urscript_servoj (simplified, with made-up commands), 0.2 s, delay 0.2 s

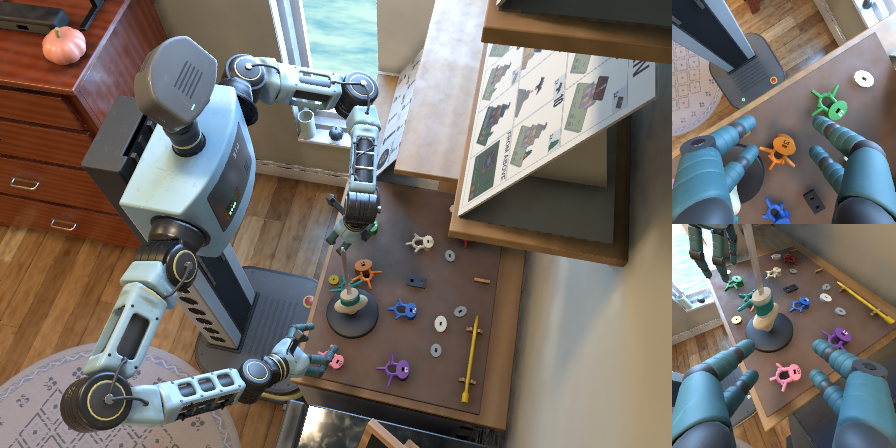R joints 22 103 -67 133 149 -13 -5, 337 -230 931, 38 66 -64, 86 -51 0, 59, tips 19 -38 131, 19 37 131, -19 37 131, -19 -37 131. L joints 65 26 -87 106 77 -99 -42, 336 69 899, -22 15 -96, 54 84 1, 58, tips 19 37 131, 19 -37 131, -19 -37 131, -19 37 131. Torso joints 753. Base. Camera 589 -631 2257, -19 47 -87, 97 24 -8
right: servoj([0.3796, 1.7925, -1.1691, 2.3251, 2.6016, -0.2265, -0.0840])
right: rq_move(121)
right: set_thumb([0.019, -0.038, 0.131])
right: set_index([0.019, 0.037, 0.131])
right: set_middle([-0.019, 0.037, 0.131])
right: set_ring([-0.019, -0.037, 0.131])
left: servoj([1.1271, 0.4554, -1.5195, 1.8551, 1.3417, -1.7311, -0.7278])
left: rq_move(123)
left: set_thumb([0.019, 0.037, 0.131])
left: set_index([0.019, -0.037, 0.131])
left: set_middle([-0.019, -0.037, 0.131])
left: set_ring([-0.019, 0.037, 0.131])
set_torso([0.753])
set_base([0.000, 0.000, 0.0000])

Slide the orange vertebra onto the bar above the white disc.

right: servoj([0.3805, 1.7929, -1.1698, 2.3265, 2.6023, -0.2260, -0.0850])
right: set_thumb([0.019, -0.037, 0.131])
left: servoj([1.1339, 0.2433, -1.6432, 1.5222, 1.2963, -1.7573, -1.1781])
left: rq_move(122)
left: set_middle([-0.019, -0.038, 0.131])
set_base([0.000, 0.000, -0.0002])
